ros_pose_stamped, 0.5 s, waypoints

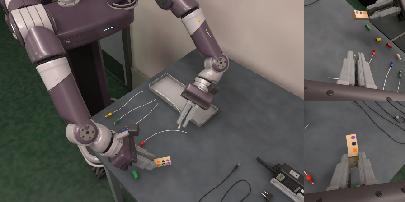R 668 -80 78, 43 60 -67, 89 -40 21, 19. L 614 86 83, 27 -78 -56, -80 -51 32, 8. Camera 930 -256 720, -53 37 -76, 56 83 1
right_pose: {position: {x: 0.6680, y: -0.0797, z: 0.0778}, orientation: {x: -0.745, y: -0.530, z: -0.383, w: 0.131}}
right_gripper: {position: 0.0189}
left_pose: {position: {x: 0.6136, y: 0.0855, z: 0.0834}, orientation: {x: 0.806, y: -0.360, z: 0.320, w: 0.343}}
left_gripper: {position: 0.0081}

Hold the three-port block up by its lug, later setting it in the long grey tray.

right_pose: {position: {x: 0.6078, y: -0.0625, z: 0.1100}, orientation: {x: -0.506, y: -0.738, z: -0.447, w: -0.015}}
right_gripper: {position: 0.0002}
left_pose: {position: {x: 0.5733, y: 0.0747, z: 0.1211}, orientation: {x: 0.837, y: 0.100, z: 0.145, w: 0.517}}
left_gripper: {position: 0.0000}
